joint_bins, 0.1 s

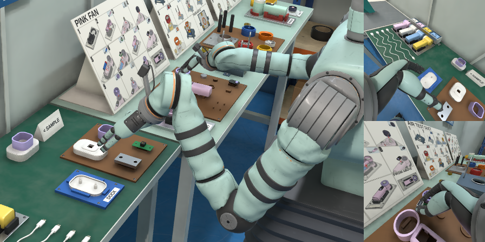R joints 19 47 -14 86 20 -61 133, 580 -462 43, 67 21 -71, 30 -95 0, 4, tips 13 27 105, 13 51 106, 5 37 56. L joints 25 0 -1 128 45 -138 147, 486 176 175, 51 -56 -66, -36 -83 43, 81, tips 13 10 103, 18 -89 104, 3 -90 105. Torso joints 271. Base. Camera -34 1239 897, 29 -82 -50, -92 -38 10

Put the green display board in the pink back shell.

126 122 130 142 128 110 136 0 128 128 128 128 128 128 128 128 128 128 128 128 128 128 128 128 255 128 128 128 128 128 128 128 128 128 128 128 128 128
